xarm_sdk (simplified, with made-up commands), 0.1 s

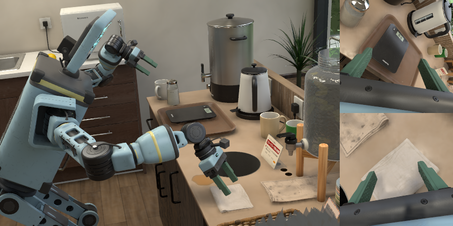R 610 -601 901, 47 -31 -82, -54 -84 1, 80. L 502 262 1085, 76 -17 -63, 29 -78 55, 90. Camera 216 -1880 1665, 16 92 -35, 98 -19 -8
right.set_servo_cartesian([609.9, -600.6, 901.3, 179.5, -34.6, -32.5])
right.set_gripper_position(618)
left.set_servo_cartesian([501.9, 262.0, 1085.5, 138.5, -33.1, 46.0])
left.set_gripper_position(694)

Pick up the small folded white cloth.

right.set_servo_cartesian([616.8, -603.8, 887.2, 179.7, -34.9, -32.5])
left.set_servo_cartesian([501.9, 262.0, 1085.4, 138.5, -33.1, 46.0])
